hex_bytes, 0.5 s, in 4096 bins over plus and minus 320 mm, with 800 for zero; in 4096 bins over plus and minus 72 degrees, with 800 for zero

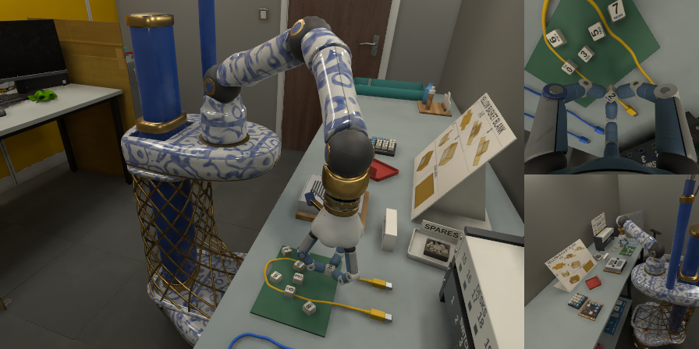R 141 466 473, 0 100 0, 100 0 -8, 18, tips 0 -18 132, 14 8 132, -15 8 132. Base. Camera 521, 1 48 88, 100 -2 0

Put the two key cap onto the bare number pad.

A9A95E6F680380195AF9F800800800800800800800800800800800800
